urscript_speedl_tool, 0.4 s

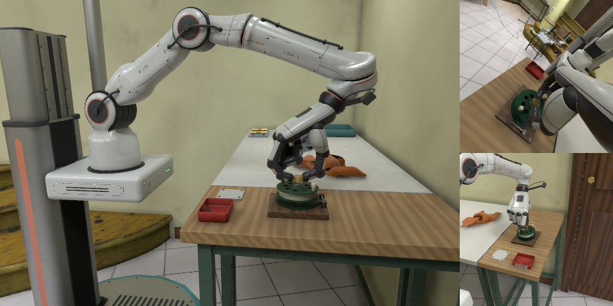R 157 243 740, -1 100 -2, -100 -1 0, 8, tips 24 45 154, 25 85 156, 9 64 89, -14 61 80, -31 59 73. Base. Camera 310, 0 22 98, 100 2 0

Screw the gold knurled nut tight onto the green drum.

speedl(in_tool([0.001, -0.010, -0.001, 0.00, -0.01, 1.81]), a=5)
rq_move(255)
set_thumb([0.003, 0.001, 0.001])
set_index([0.000, 0.000, 0.000])
set_middle([0.000, 0.000, 0.000])
set_ring([0.000, 0.000, 0.000])
set_little([0.000, 0.000, 0.000])
set_base([0.000, 0.000, 0.000])
